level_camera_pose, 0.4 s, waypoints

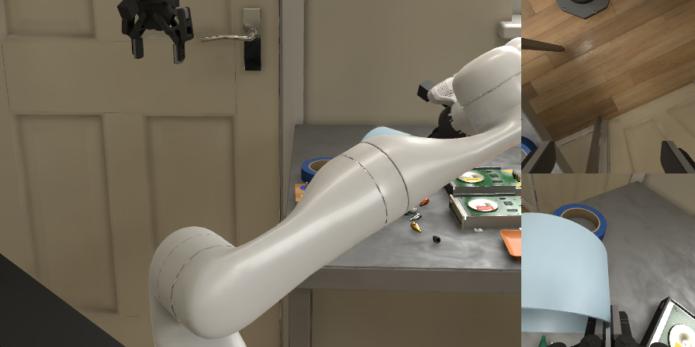R 298 521 1470, -33 65 69, 76 -24 60, 4. L -196 361 1574, 0 100 0, -87 0 50, 85. Camera 633, 0 36 93, 100 1 0
R575630617467565569576476560004 L451590644500600500413500550085

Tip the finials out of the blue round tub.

R566626620472582550563477574000 L451590644500600500403500525085
